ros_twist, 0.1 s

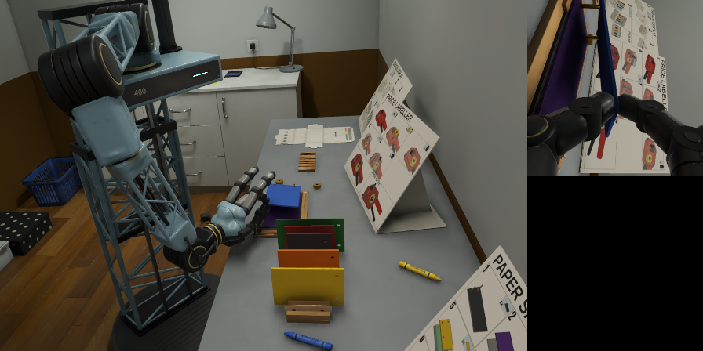R 462 88 79, -7 100 -4, 0 4 100, 0, tips 0 -11 174, 30 94 176, 0 9 177, -30 94 176. Camera 1268 -627 704, -67 60 -44, 70 71 -9

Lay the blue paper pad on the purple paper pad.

twist: {linear: {x: 0.001, y: 0.001, z: -0.004}, angular: {x: -0.08, y: -0.02, z: 0.00}}
gripper: {position: 0.000}
thumb: {thumb_x: 0.000, thumb_y: 0.000, thumb_z: 0.000}
index: {index_x: 0.000, index_y: 0.000, index_z: 0.000}
middle: {middle_x: 0.000, middle_y: 0.000, middle_z: 0.000}
ring: {ring_x: 0.000, ring_y: 0.000, ring_z: 0.000}
